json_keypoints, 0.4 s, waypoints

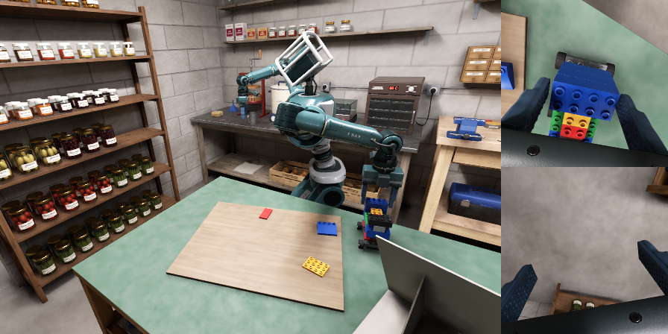R 396 -309 218, 0 0 -100, 0 100 0, 110. L -162 528 119, 1 0 -100, -98 19 -1, 73. Base. Camera 136 1304 597, 13 -90 -41, -99 -13 -5
{"right": {"points": [396.2, -308.7, 338.5, 396.2, -373.6, 218.4, 396.2, -243.6, 218.5]}, "left": {"points": [-163.7, 527.7, 238.9, -207.5, 536.3, 118.3, -116.5, 518.9, 119.6]}, "base": [0.0, 0.0, 0.000]}

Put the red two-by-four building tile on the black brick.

{"right": {"points": [396.1, -308.5, 338.3, 396.1, -373.5, 218.3, 396.1, -243.5, 218.3]}, "left": {"points": [-158.3, 527.2, 265.9, -201.2, 535.3, 144.9, -110.2, 518.1, 147.0]}}
